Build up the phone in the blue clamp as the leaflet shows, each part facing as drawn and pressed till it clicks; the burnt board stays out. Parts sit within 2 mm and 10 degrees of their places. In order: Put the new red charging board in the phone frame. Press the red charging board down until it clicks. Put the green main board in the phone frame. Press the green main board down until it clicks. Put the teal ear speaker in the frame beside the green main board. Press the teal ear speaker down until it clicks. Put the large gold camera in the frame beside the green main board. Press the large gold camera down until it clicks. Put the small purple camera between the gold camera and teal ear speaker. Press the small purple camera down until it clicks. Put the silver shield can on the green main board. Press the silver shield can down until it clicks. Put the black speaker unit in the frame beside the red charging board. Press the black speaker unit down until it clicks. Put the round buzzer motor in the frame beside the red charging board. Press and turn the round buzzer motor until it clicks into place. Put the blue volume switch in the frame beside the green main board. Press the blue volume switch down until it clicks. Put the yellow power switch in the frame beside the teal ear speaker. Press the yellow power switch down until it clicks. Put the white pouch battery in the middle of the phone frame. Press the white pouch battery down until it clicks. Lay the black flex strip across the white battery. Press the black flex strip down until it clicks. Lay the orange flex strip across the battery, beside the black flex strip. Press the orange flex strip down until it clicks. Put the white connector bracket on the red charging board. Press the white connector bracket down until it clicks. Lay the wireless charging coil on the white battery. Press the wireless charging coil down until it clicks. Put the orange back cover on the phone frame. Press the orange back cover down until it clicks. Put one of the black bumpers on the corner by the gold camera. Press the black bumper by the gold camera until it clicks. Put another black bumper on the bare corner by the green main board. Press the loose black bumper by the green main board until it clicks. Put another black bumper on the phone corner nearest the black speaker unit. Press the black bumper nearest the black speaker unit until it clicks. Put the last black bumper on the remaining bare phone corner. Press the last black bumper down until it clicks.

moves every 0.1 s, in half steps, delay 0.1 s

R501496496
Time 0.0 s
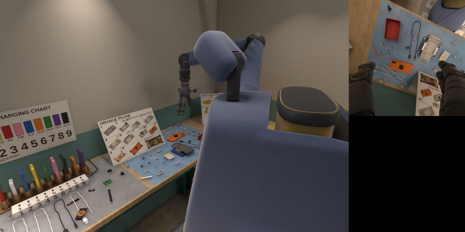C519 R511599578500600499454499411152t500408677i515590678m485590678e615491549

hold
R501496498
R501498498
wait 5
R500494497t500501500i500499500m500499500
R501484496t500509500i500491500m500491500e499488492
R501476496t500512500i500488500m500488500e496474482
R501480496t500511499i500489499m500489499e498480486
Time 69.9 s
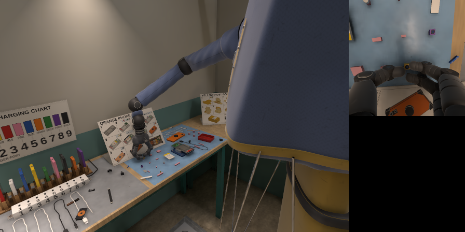C519 R435659522500600500416500445003t500485659i515514661m485508659e515518573

R547442525e549466535
R577456546e572464545
R596476557e595472549
R608490565e604480546
R608492565e609480542
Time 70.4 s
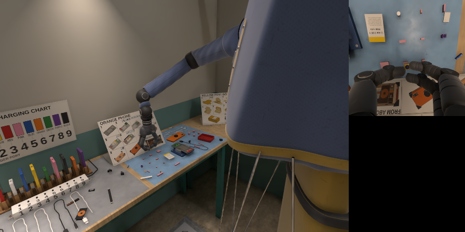C519 R452649533500600500416500445003t500485659i515514661m485508659e536510585

R606492564e613480538
R608492565e613478532
R606492564e612476527
R603494564e613476522
R592500556e596480515
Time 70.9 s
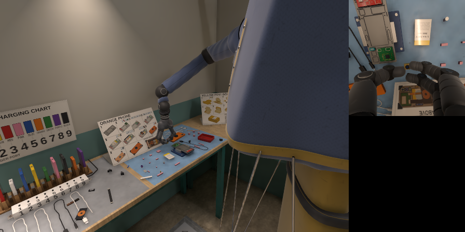C519 R480647550500600500416500445003t500485659i515514661m485508659e565504593

R575506545
R546516527
R522522511
R507516501
hold
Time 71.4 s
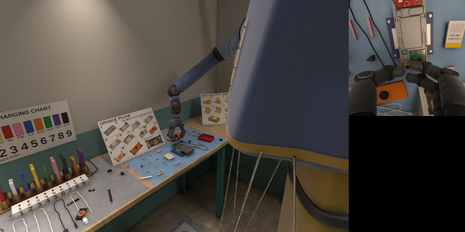C519 R493652559500600500416500445003t500485659i515514661m485508659e575503594

hold
hold
hold
R500498497
hold
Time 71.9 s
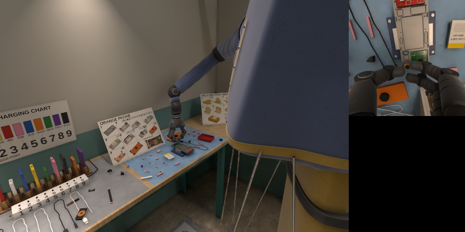C519 R493652559500600500416500445003t500485659i515514661m485508659e576503594

Ri500494496
hold
hold
R501504498
R501510498
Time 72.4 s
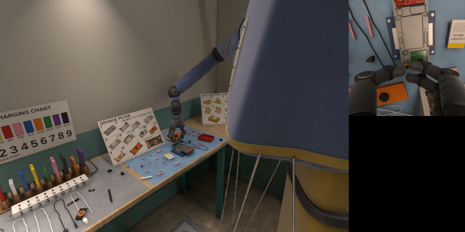C519 R493652559500600500416500445003t500485659i515514661m485508659e575503594

R501508498
R501502498
hold
hold
R503498497
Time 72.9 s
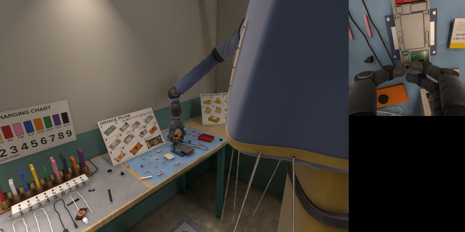C519 R493654559500600500416500445003t500485659i515514661m485508659e575504594

R503502497
hold
R501502498
hold
hold
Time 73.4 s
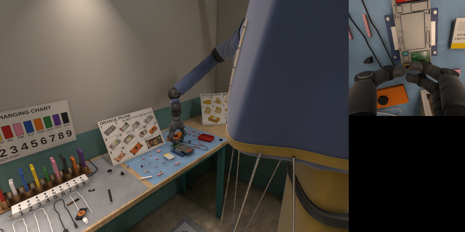C519 R493655559500600500416500445003t500485659i515514661m485508659e575504593

hold
Rt500502499i500495498
Rt500501500i500498499
Rt500499500i500501500m500501500
Rt500498500i500502500m500503500
Rt500496500i500504500m500504500
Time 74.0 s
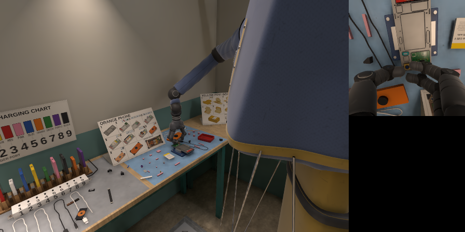C519 R493655559500600500416500445005t500485659i515515661m485509659e575504593

Rt500497500i500502500m500506501
Rm500505501
Rm500504501
hold
R501492498i500499499
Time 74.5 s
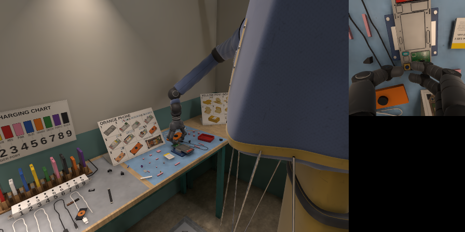C519 R493655559500600500416500445012t500482659i515517661m485515660e575504593

R501486496t500501500
R493486486
R487490475
R487496475
R492500482
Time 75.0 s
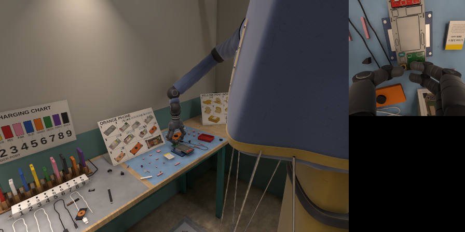C519 R491653556500600500416500445011t500482659i515516660m485516660e573505593

R497506492
R500512497
R501514498
R500516497
R498516496t500498503
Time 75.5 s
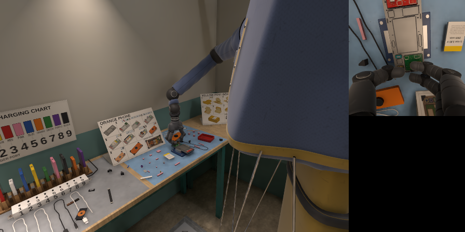C519 R491655555501600500416501445010t500484656i515516660m485516660e571506593

R498512496t500497504
R498504496t500497505
R498496496t500497506
R500486497t500497506
R501480498
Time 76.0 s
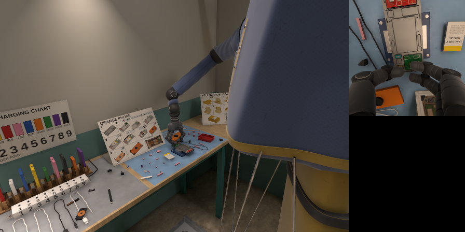C519 R491654555501600500416501445012t500482659i515516660m485516660e571506593

R501482498t500498503
Rt500501499
Rt500502497
hold
Ri500501500m500501500
R498492493e494494500
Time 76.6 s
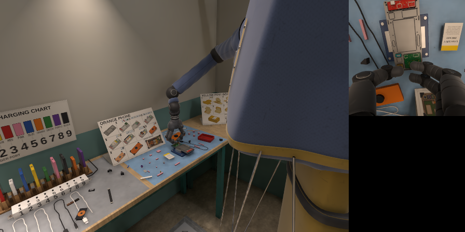C519 R491652555500600500416500445011t500482659i515516660m485516660e572505593

R492486485500498500500
R480486474500486500500
R471490464500472500500
R462492456500456500500
R458492450500440500500
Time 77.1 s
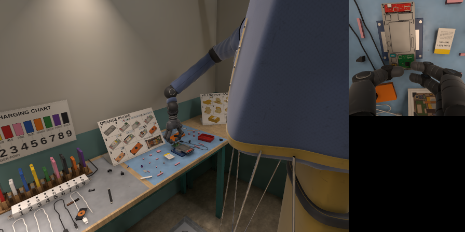C519 R486650550500600500425500434012t500482659i515517660m485517660e565505593

R457494446500430500500e437504490
R455494445502422501500e431500487
R457494446502422501500
R458494447500420500500
R457494446500420500500
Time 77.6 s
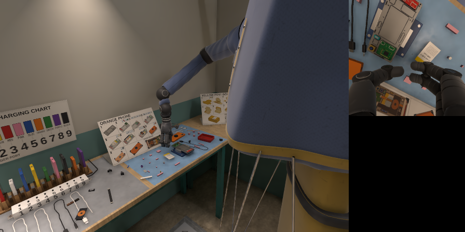C519 R474649537500600500481500402012t500482659i515517660m485517660e549506589

R454494446500420500500e432502480
R455494445500420500500e429498478
R455494445500420500500e430498476
R457494446502420501500e433494476
R458494447502420501500
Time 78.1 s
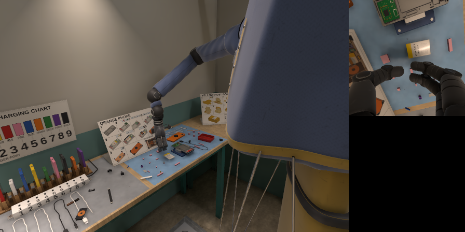C519 R462648523500600500551500414012t500482659i515517660m485517660e530505583

R457494446500420500500
R455494445500420500500
R457496446500420500500
R457494446500420500500e433490465
R457494446500420500500e429482462
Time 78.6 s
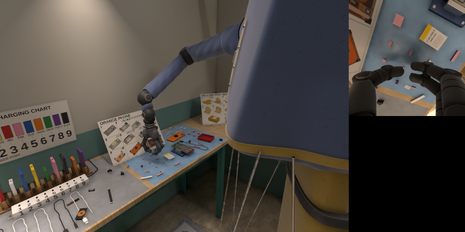C519 R451648510500600500595500470012t500482659i515517660m485517660e513503575

R454496446502420501500
R457504449502426501500
R461512453500434500500
R474524463500448500500
R483530477500462500500
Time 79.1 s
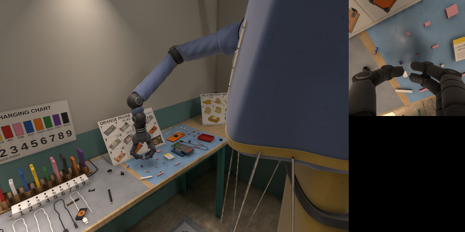C519 R440650497501600500594499535012t500482659i515517660m485517660e496502564

R495528488499480502500
R500520497499492502500
R503510500
hold
hold
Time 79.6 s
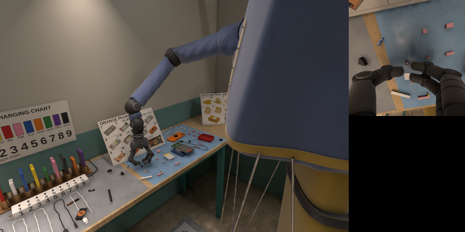C519 R438656495500600499588500547012t500482659i515517660m485517660e495505563

R501496496
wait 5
R501500498
R500504500
R500508500502498501500
R500508500502496501500
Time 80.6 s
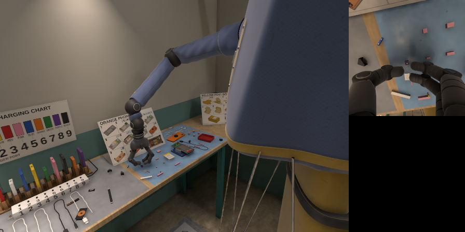C519 R438657496500600500588500547012t500482659i515517660m485517660e495506563

R501510498
R501510498
R503508497
R500508497
R500508497500500500500e494502495
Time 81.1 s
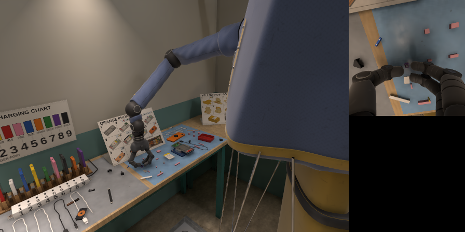C519 R438660496500600500587500548012t500482659i515517660m485517660e494508562

R501506498e494500495
Re498500499
hold
hold
hold
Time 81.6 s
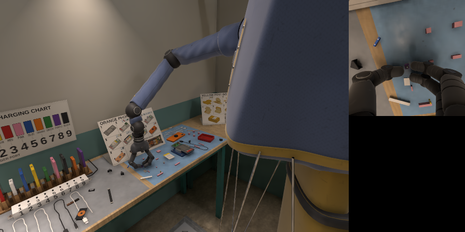C519 R438661496500600500587500548012t500482659i515517660m485517660e494507561

hold
Rt500505500i500495500m500495500
hold
Rt500505500i500495500m500495500
Rt500504500i500495500m500495500
Rt500499500i500499500m500495500
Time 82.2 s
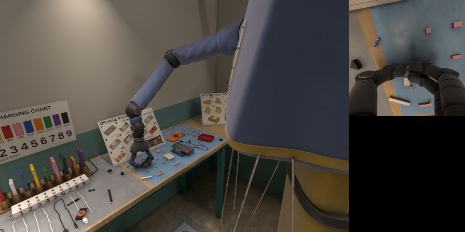C519 R438661496500600500587500548003t500487659i515513660m485512660e494507561

Rt500500499m500500499
Rt500502498i500497498m500500499
Rt500503498i500497498m500500499
Rm500499499
Rt500504498i500496498m500498499
